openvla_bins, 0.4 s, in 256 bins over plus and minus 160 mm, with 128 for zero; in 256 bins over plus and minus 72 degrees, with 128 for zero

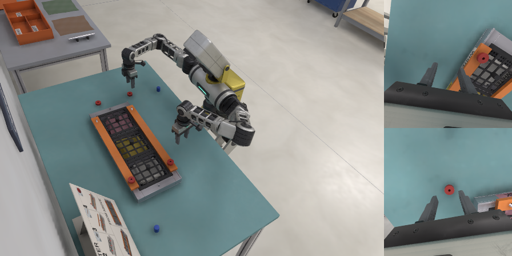R -378 -274 1821, -9 68 73, 58 63 -52, 50. L -51 54 1489, -10 68 73, -68 49 -55, 50. Base. Camera 1267, 9 -68 -73

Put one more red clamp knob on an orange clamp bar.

122 151 145 129 126 125 117 123 134 122 131 110 108 116 128 128 128
